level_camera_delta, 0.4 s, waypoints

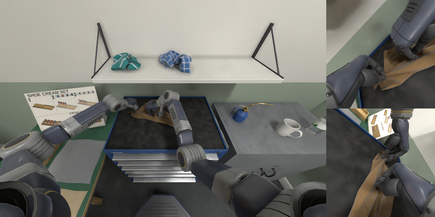R -77 570 498, -4 99 15, -95 -9 31, 0, tips 13 51 121, 22 51 125, 3 50 124, -12 47 122, -28 49 109. L -197 554 513, 3 99 10, -24 11 -96, 0, tips 16 -44 125, 22 -58 127, 3 -50 127, -12 -47 122, -28 -49 109. Base. Head 0 46. Camera 1549, 0 72 70, 100 0 0

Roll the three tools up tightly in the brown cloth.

R501501498500500500500t504513493i499487494m502494497r500500500l500500500 L499502508501503500500t500484495i498510497m501507497r500500500l500500500 B500500500
